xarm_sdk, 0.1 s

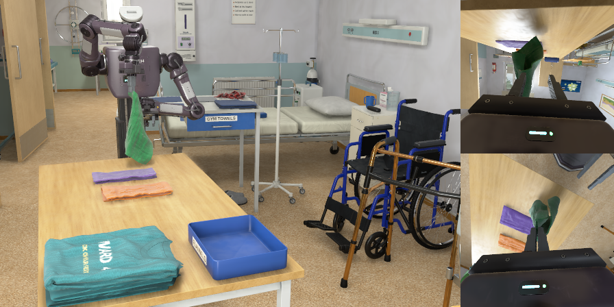R 579 -92 1190, 9 -7 -99, -48 87 -11, 3. L 429 2 994, 93 -19 -31, 20 98 0, 46. Base. Camera 2888 -460 1530, -90 33 -27, 34 94 0
right.set_servo_cartesian([578.8, -92.1, 1190.3, -174.0, 2.5, -150.7])
right.set_gripper_position(21)
left.set_servo_cartesian([428.9, 2.3, 994.1, -179.8, 71.8, 168.5])
left.set_gripper_position(355)
base.move(0.0, 0.0, 0.0)

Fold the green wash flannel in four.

right.set_servo_cartesian([578.9, -93.6, 1189.8, -175.0, 2.6, -154.7])
right.set_gripper_position(0)
left.set_servo_cartesian([436.7, -2.0, 996.4, -179.8, 71.8, 169.5])
base.move(-0.1, 0.1, 0.0)
